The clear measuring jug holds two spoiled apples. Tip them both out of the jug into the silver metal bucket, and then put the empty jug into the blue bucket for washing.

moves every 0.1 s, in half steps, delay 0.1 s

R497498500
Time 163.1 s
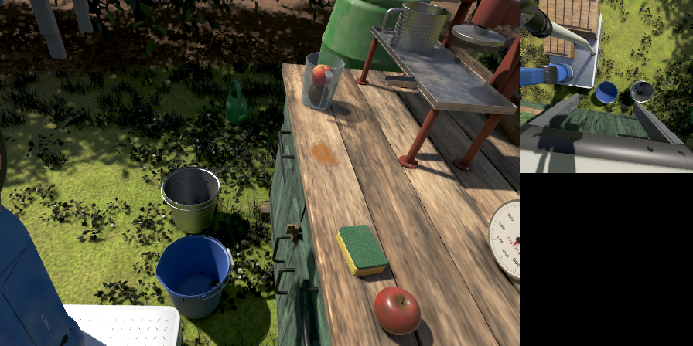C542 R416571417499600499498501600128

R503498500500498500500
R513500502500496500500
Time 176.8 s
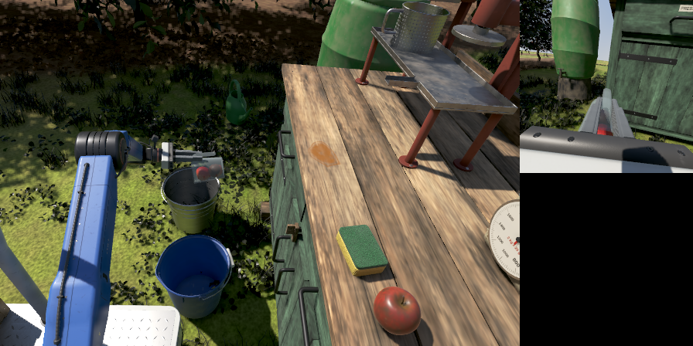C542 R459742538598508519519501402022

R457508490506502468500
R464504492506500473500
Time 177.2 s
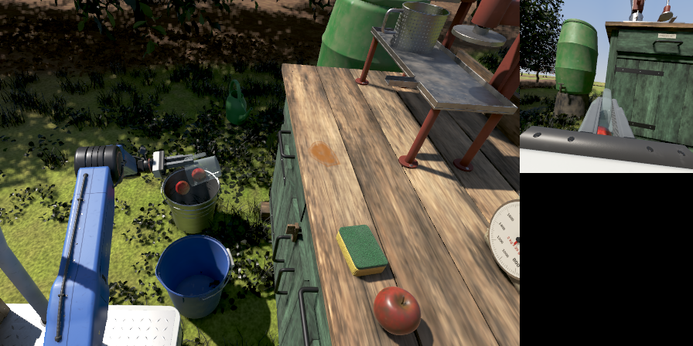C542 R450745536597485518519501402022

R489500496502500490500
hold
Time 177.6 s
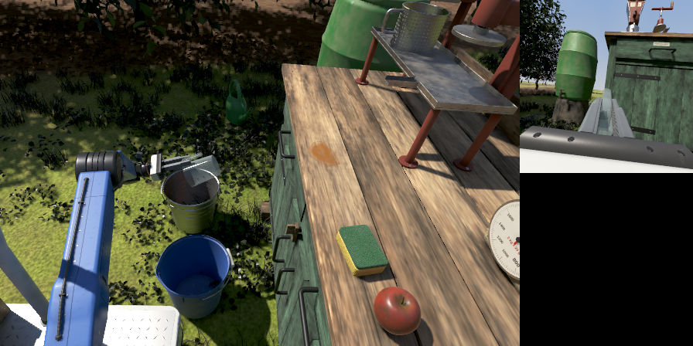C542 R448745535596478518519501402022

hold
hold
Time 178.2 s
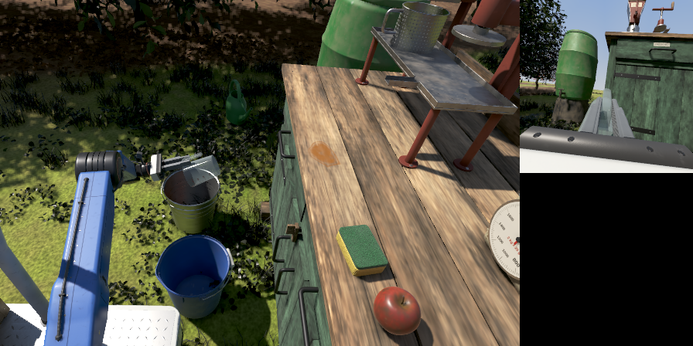C542 R448745535596478518519501402022

hold
hold
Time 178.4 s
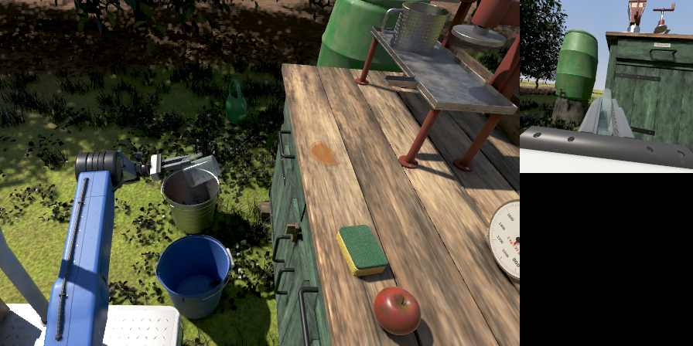C542 R448745535596478518519500402022

hold
hold
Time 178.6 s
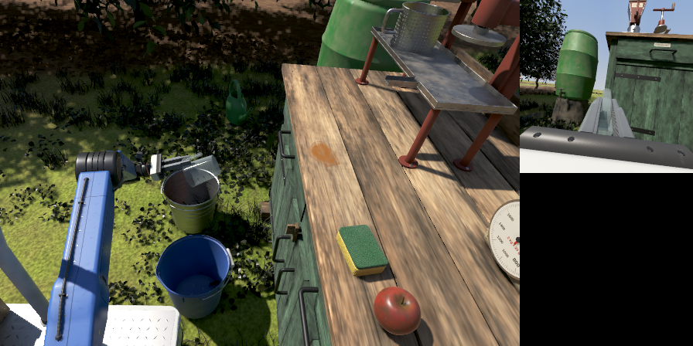C542 R448745535596478518519500402022

hold
hold
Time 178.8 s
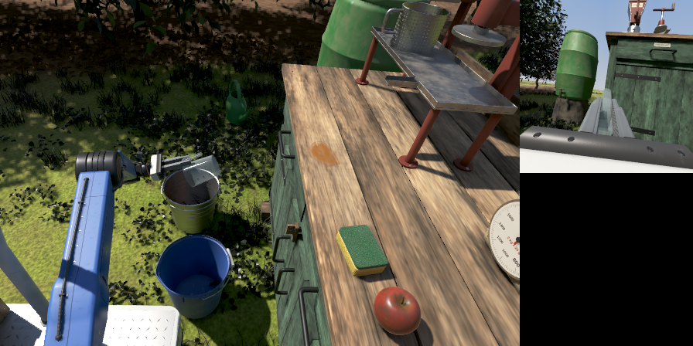C542 R448745535596478518519500402022

hold
hold
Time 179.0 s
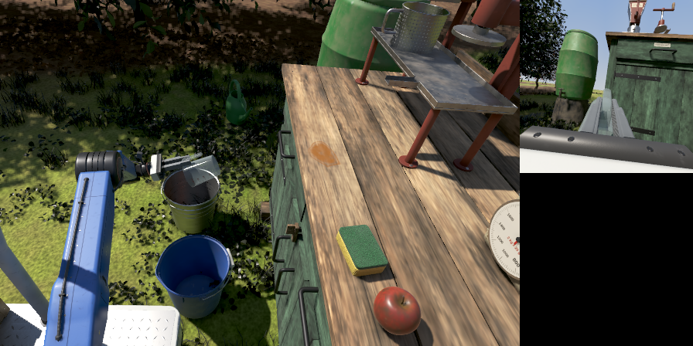C542 R448745535596478518519500402022

R505490496500500503500
R512484495498500507500
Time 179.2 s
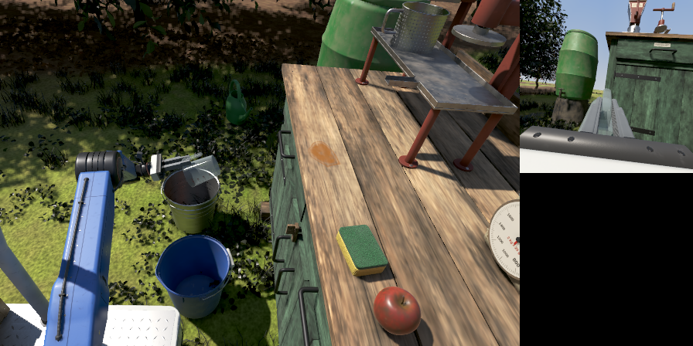C542 R448745535596478518519500402022

R520474493499500514500
R529468491497500521500
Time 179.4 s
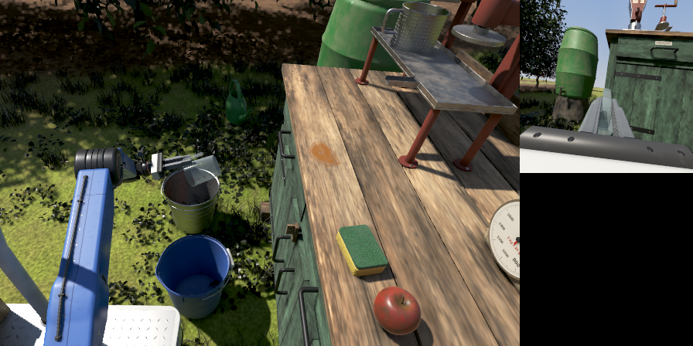C542 R449744535596482519519500402022

R539456487494500529500
R546450483493500535500
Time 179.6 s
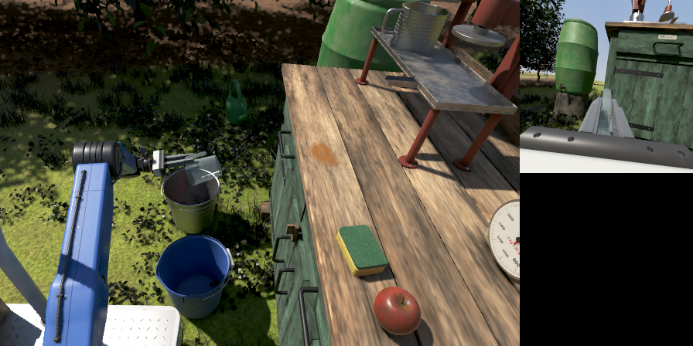C542 R453741534598491519519500402022

R548450476493500538500
R545458469492498536500
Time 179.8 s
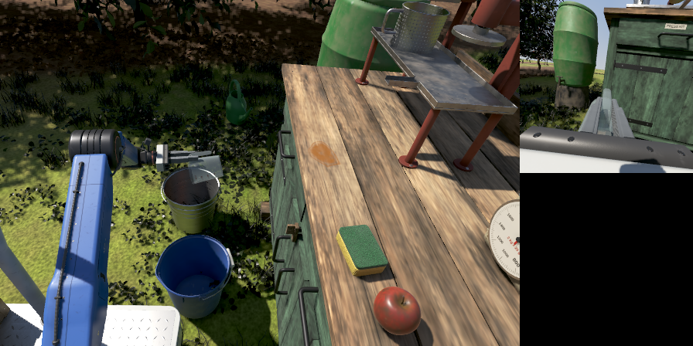C542 R458736532598505519519500402022

R538466459492498536500
R533474447492500536500
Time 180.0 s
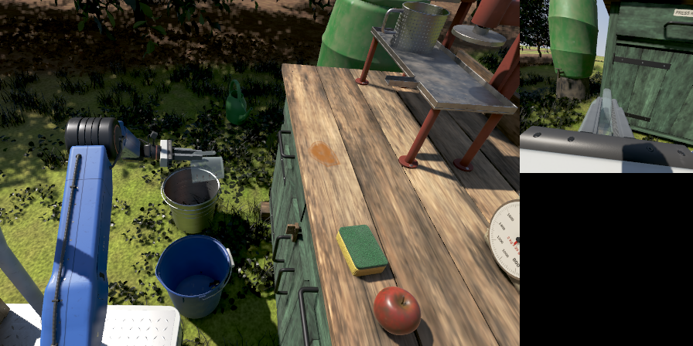C542 R463732528596519520520500402022

R528482435490500538500
R526488427490498538500
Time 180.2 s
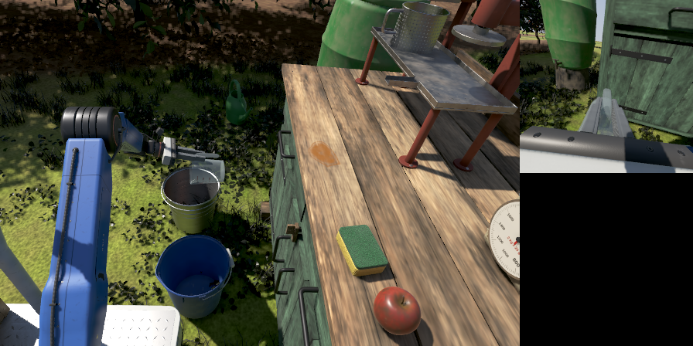C542 R466730522592533520521500402022

R524492421493498538500
R521496415493498538500
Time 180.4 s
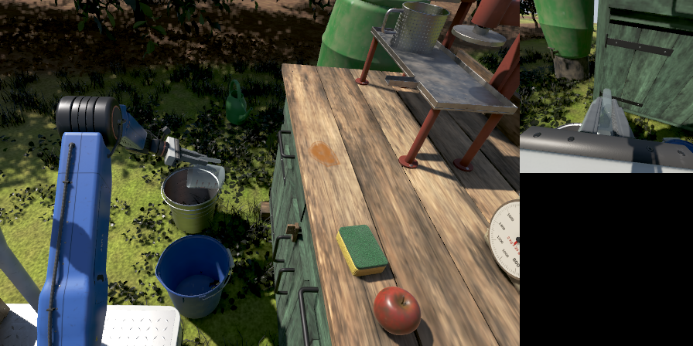C542 R469730514587546519522500402022

R519500409490498538500
R518504405489498536500
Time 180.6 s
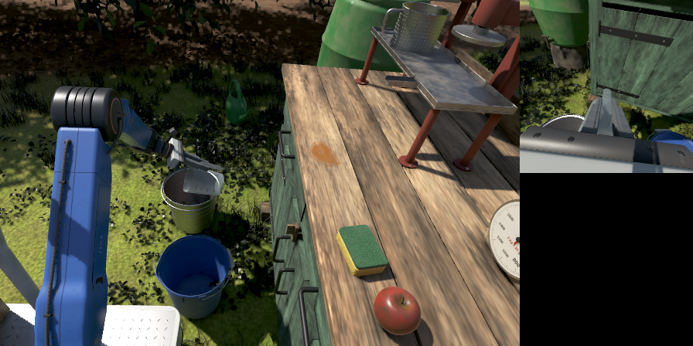C542 R471730504579558519523501403022

R515506402489498536500
R514508397490498538500
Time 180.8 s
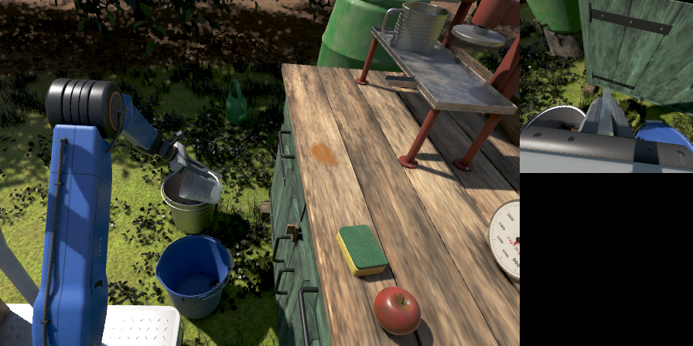C542 R473731494570569517524500403022

R513510396490498538500
R514512397488498537500
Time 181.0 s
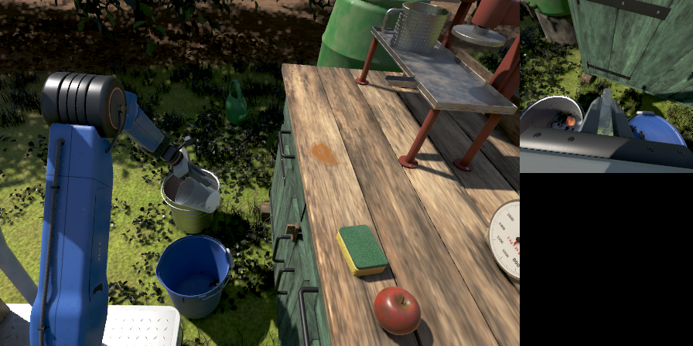C542 R474732483559579516525501403022

R514514397488498537500
R514516395488498537500
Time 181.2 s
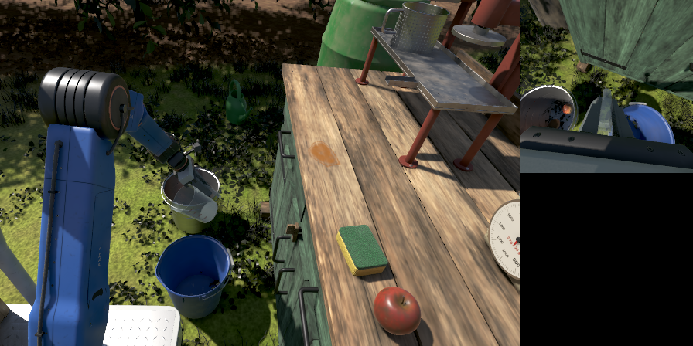C542 R475734472547587513526500403022

R513520393489498536500
R511526392489498536500
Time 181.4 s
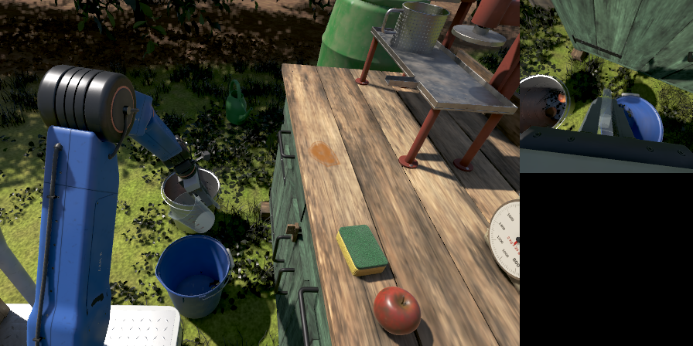C542 R477736461535593510526501404022

R511534394488498535500
R512540402488496532500
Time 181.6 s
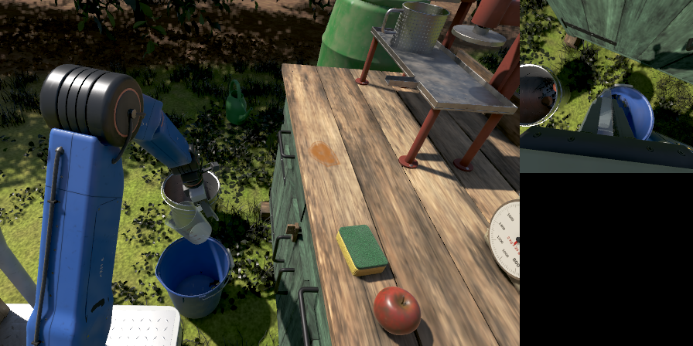C542 R478739449522597507527501404022

R510538417490496528500
R507530432491498524500
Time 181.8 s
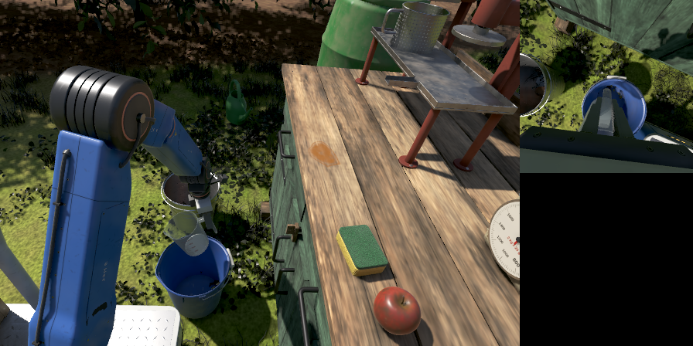C542 R479744439511599504528501404022

R504518454495500515500
R502510472497500508500
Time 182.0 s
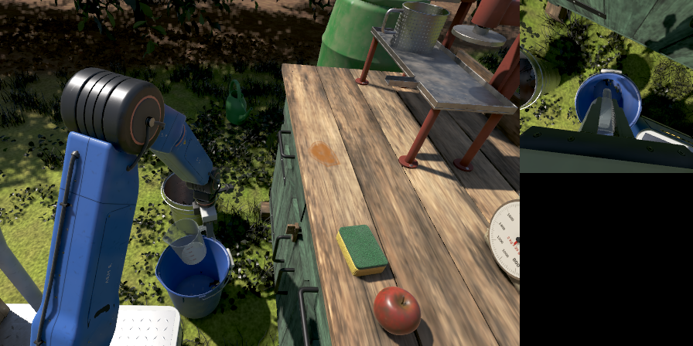C542 R480747433503600502529501404022

R501502486
R500498494497500503500
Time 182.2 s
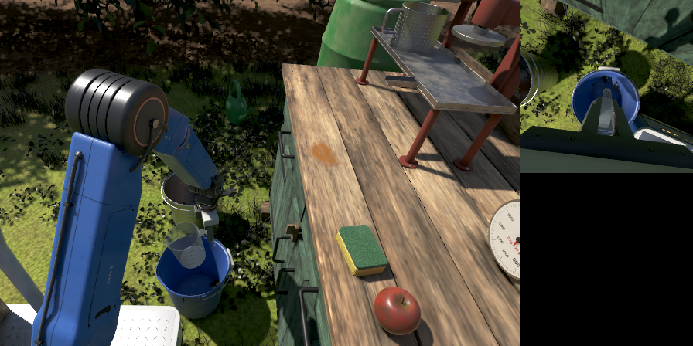C542 R480748431501600501529501404022

hold
hold
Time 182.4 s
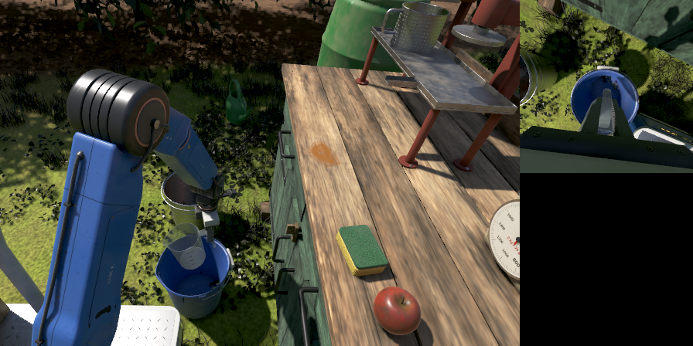C542 R480749430500600500529500404022

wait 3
R498496501
hold
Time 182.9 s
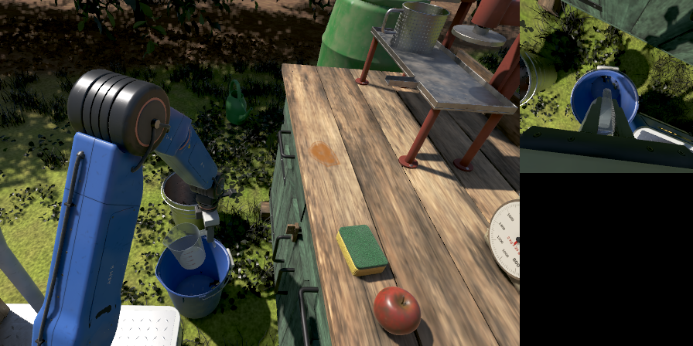C542 R480749430500600500529500404022

hold
hold
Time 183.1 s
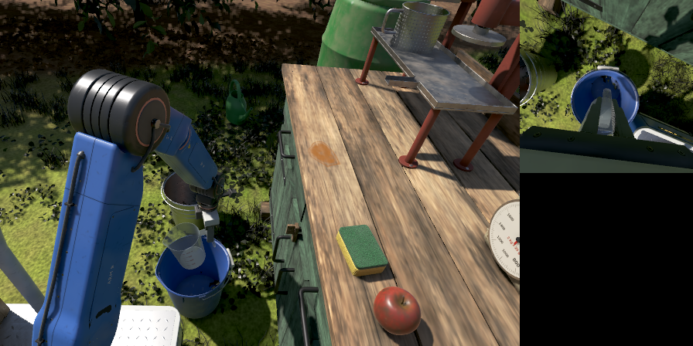C542 R480749431500600500529500404022

R500508500
R502526499
R503552497
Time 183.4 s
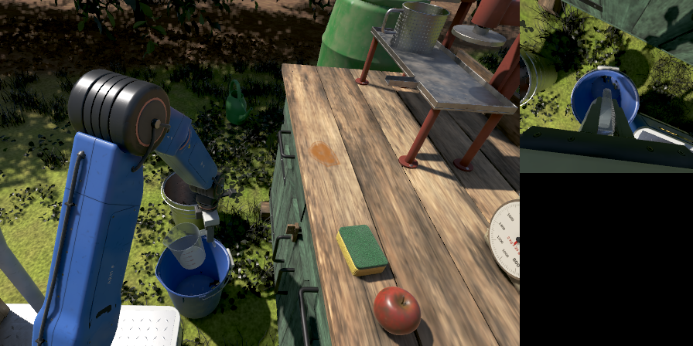C542 R480750431500600500529500404022

R503574497
R502592499
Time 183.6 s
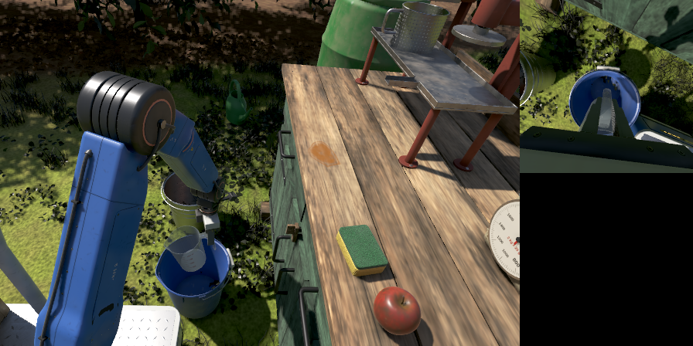C542 R480755431500600500529500404022

R499600498
R499604498
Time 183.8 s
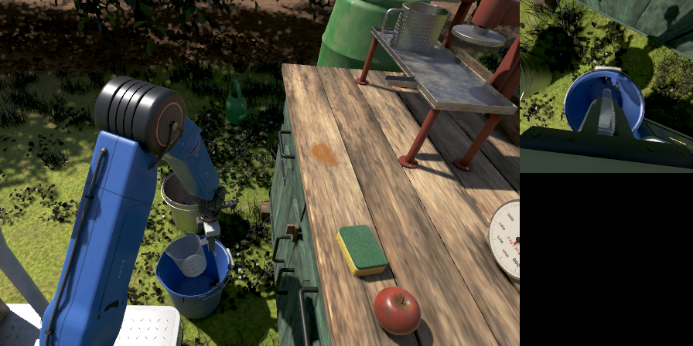C542 R481766431500600500529500404022

R499604498
R500602500501500502500
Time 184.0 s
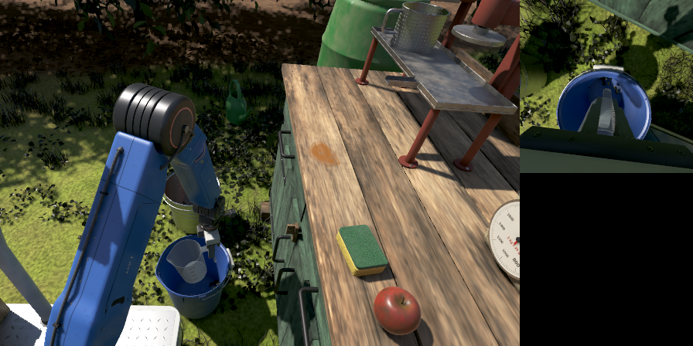C542 R481777430500600500529500404022

R500600500500500503500
R499596498498500504500
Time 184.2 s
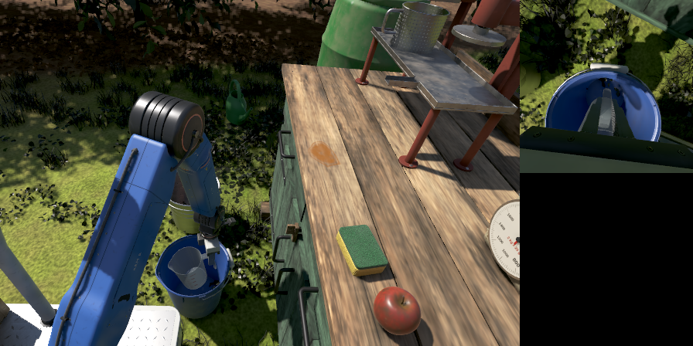C542 R481789430500600500529500404022

R496592498498500507500
R494584500499500511500
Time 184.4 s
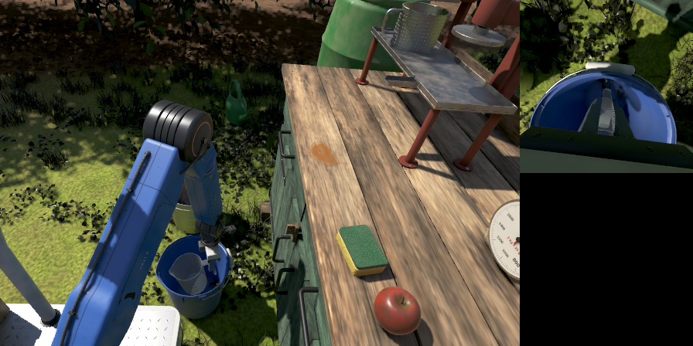C542 R481800430499600499529499404022

R496574501498498513500
R497558500498498510500
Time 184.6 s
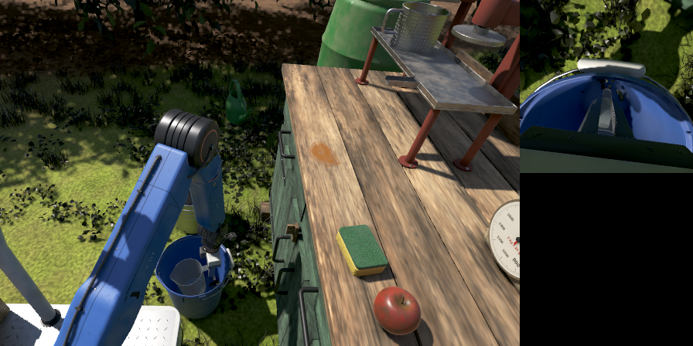C542 R480810430495600498528500404022

R499542498498500507500
R499528498
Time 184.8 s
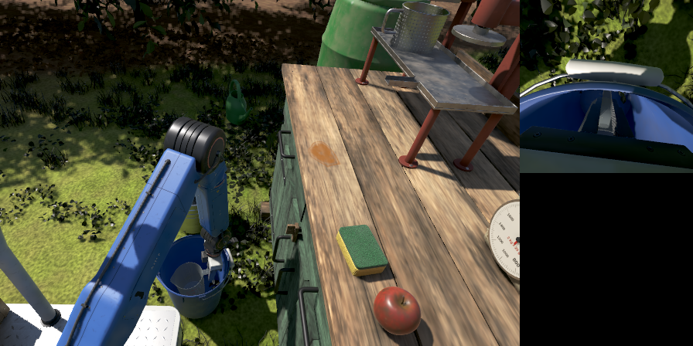C542 R480818430491600497529500404022

R500520500
R500512500
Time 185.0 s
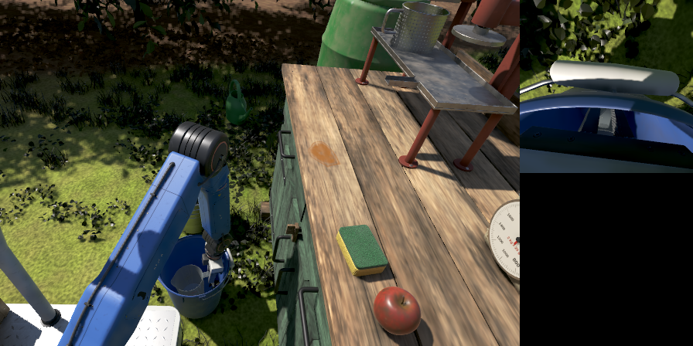C542 R480821430490599497529500404022

R500506500
R500500500
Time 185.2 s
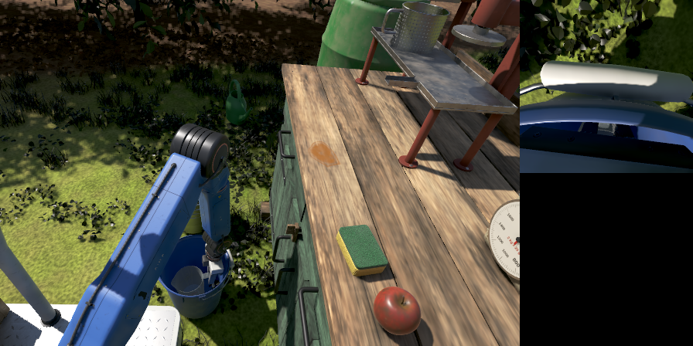C542 R480823430490599497529500404022

hold
hold
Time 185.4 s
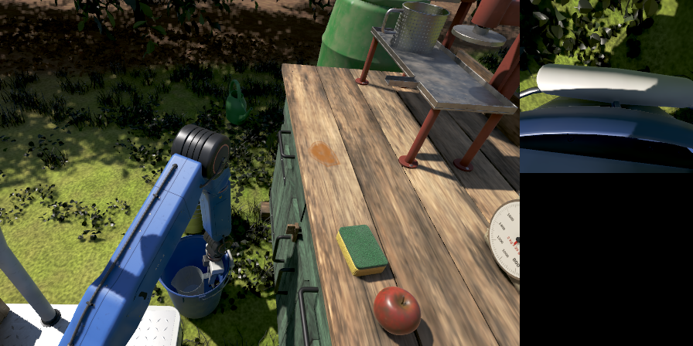C542 R480824430489599496529500404022

R500496500500500500500
hold
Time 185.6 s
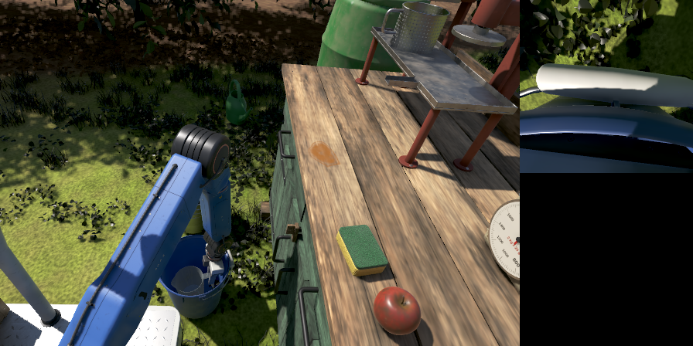C542 R480824430489599496529500404022

hold
hold
R500496500500500500528
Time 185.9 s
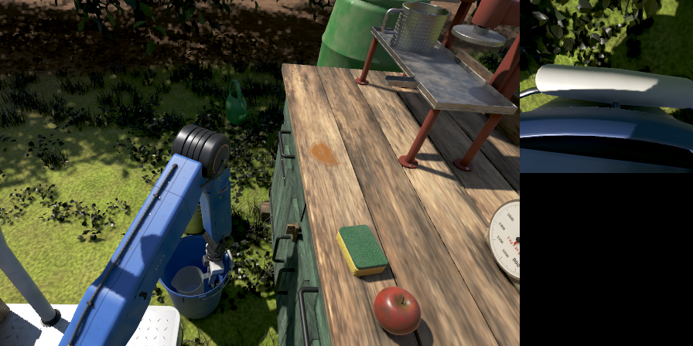C542 R480824430489599496529500404022

hold
hold
hold
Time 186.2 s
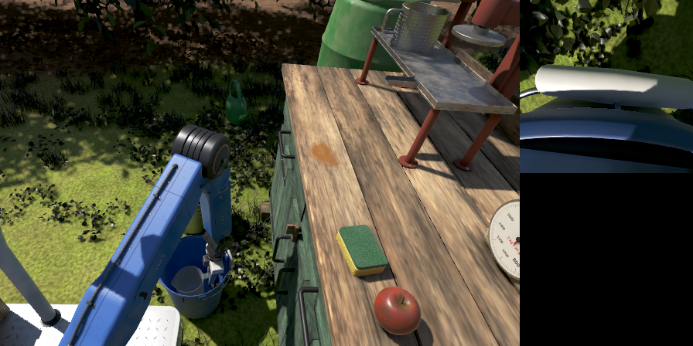C542 R480824430488599496529500404022

hold
hold
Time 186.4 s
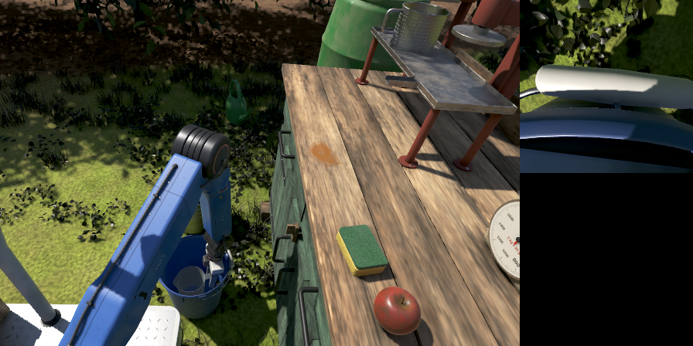C542 R480824430488599496529500404050

R500492500502500499500
R500484500502500496500
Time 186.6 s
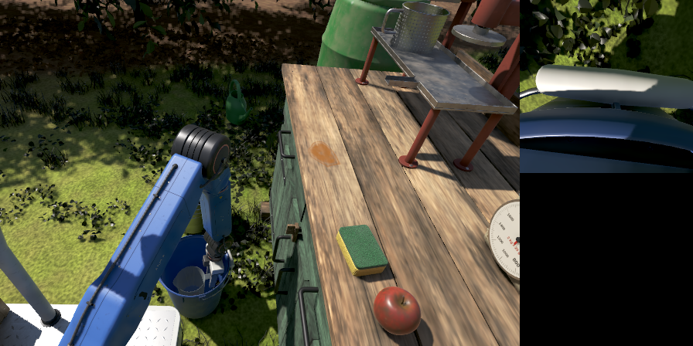C542 R480824430489599496529500404050

R500470500503500492500
R500450500504500489500
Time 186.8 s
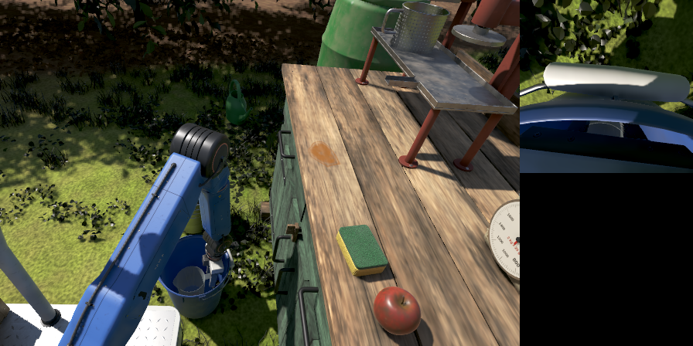C542 R480822430491600497529500404050

R503428500504500489500
R503408500502500490500
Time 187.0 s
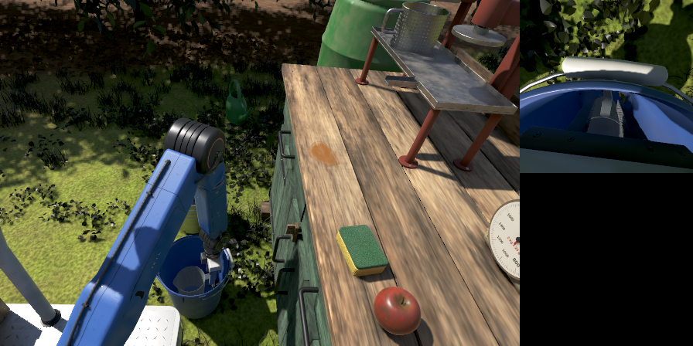C542 R480816430495600499529500404050

R503398500502500493540
R502394499502500496540
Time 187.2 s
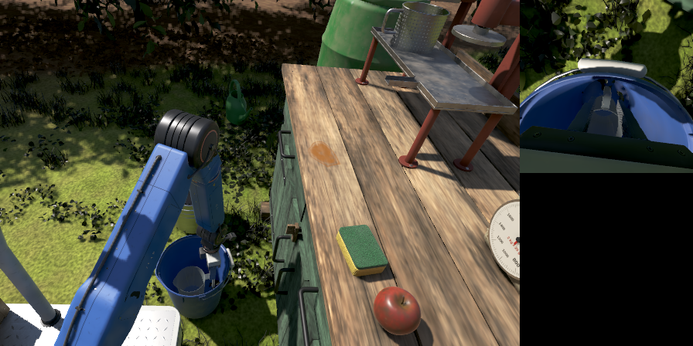C542 R481806430498600500529500404050

R502392499500500497540
R499392498499500498540
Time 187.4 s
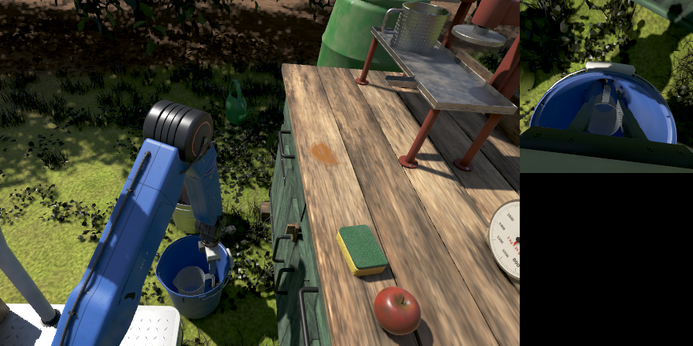C542 R481795430499600500529501404051

R500394500499500498540
R499396498500500500538
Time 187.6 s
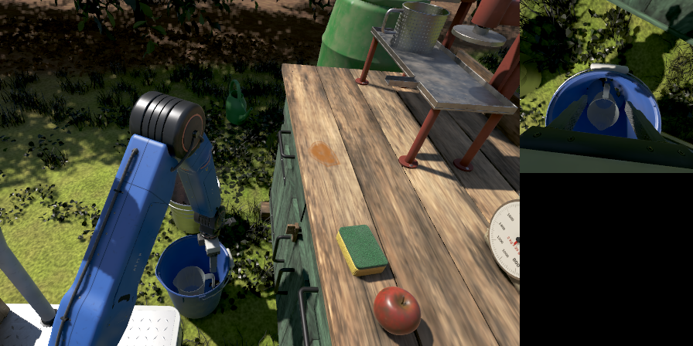C542 R481783430500600500529500404090

R499402498
R499418498
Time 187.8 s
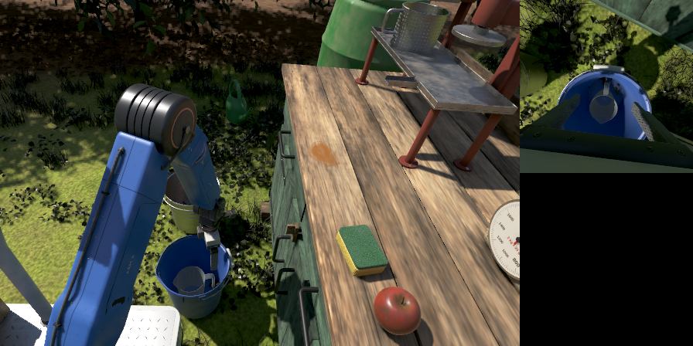C542 R481773430500600501529500404128

R499438498
R499458498
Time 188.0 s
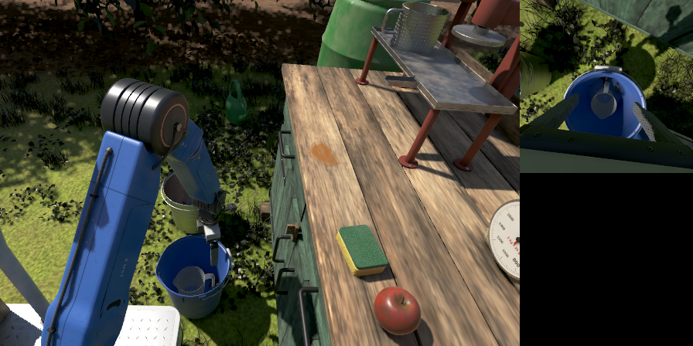C542 R481765430500600500529500404128

R500474500
R500488500
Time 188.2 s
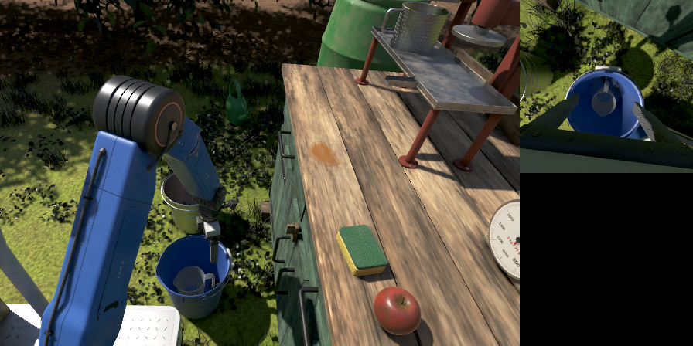C542 R481761430500600500529500404128

hold
hold
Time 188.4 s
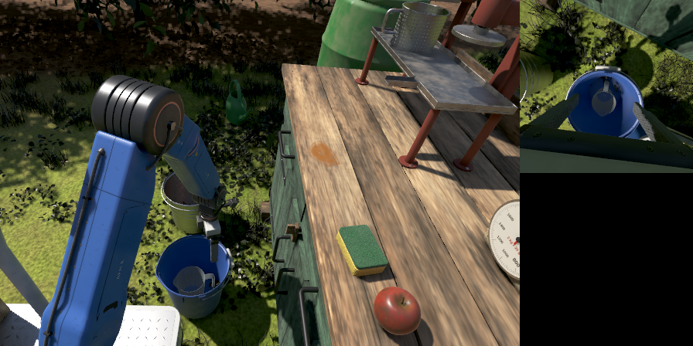C542 R481761430500600500529500404128

hold
hold
